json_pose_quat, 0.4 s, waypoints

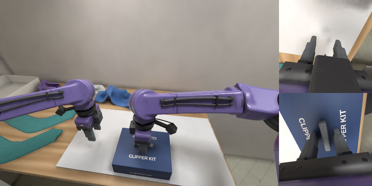R 395 -37 86, 0 -1 -100, -98 19 0, 39. L 460 160 88, 0 0 -100, -98 19 0, 43. Base. Camera 137 -6 520, 80 -5 -59, -6 -100 0
{"right": {"position": [0.395, -0.037, 0.086], "rotation": [0.001, 0.635, -0.772, 0.003], "gripper": 0.039}, "left": {"position": [0.460, 0.160, 0.088], "rotation": [0.001, -0.637, 0.771, -0.001], "gripper": 0.043}, "base": [0.000, 0.000, 0.000]}

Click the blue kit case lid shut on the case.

{"right": {"position": [0.395, -0.037, 0.100]}}
